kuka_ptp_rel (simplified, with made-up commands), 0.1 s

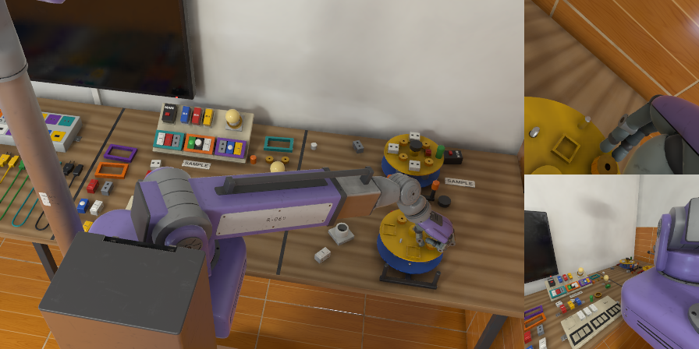R joints 57 74 83 -27 -46 47, 358 -562 101, -1 1 -100, 0 -100 -1, 30, tips 15 25 122, 24 70 123, 7 70 122, -9 31 76, -18 32 69. Torso joints 702. Base. Camera -623 -305 1312, 68 13 -72, 19 -98 0

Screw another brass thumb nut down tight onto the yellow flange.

PTP_REL {A1 1.87, A2 0.10, A3 0.2, A4 10.55, A5 1.09, A6 -17.78}
GRIP(29.9)
SET_ring({ring_x 0.2, ring_y 0.0, ring_z 1.3})
